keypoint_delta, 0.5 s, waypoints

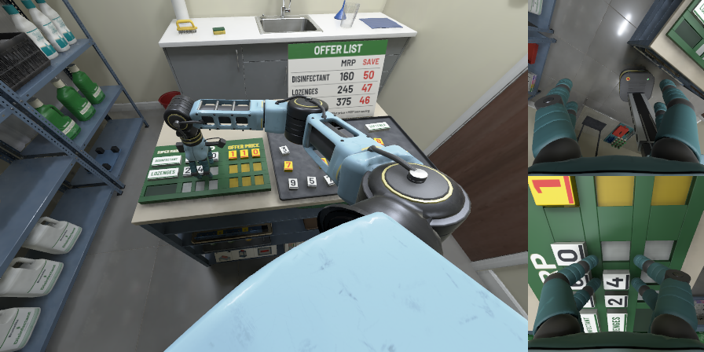R -206 488 383, 0 100 0, 12 0 -99, 46, tips 19 -31 131, 19 31 131, -19 31 131, -19 -31 131. L -477 250 72, 0 100 0, 77 0 64, 112, tips 19 66 131, 19 -66 131, -19 -66 131, -19 66 131. Base. Head -40 54. Camera 527, 0 81 58, 100 0 0

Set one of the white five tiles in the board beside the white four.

R540470500499500504501500496t500500500i500501500m500500500r500499500 L500500500 B500500500
